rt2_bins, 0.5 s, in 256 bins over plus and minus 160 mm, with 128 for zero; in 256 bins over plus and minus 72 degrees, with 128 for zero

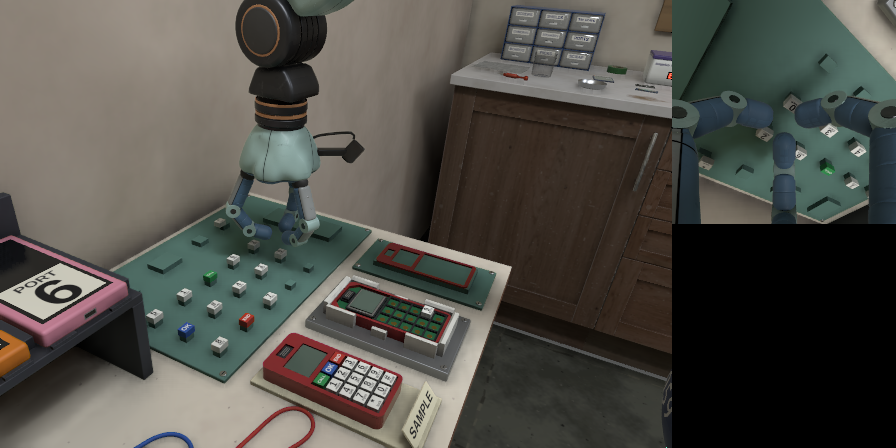R 522 -58 31, 0 1 -100, -10 100 1, 19, tips 0 -18 133, 15 9 133, -15 9 132. Base. Camera 252 431 345, 33 -82 -46, -92 -40 6

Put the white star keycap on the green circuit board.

0 205 110 125 128 128 161 221 128 128 128 128 128 128 128 128 128 128 128 128
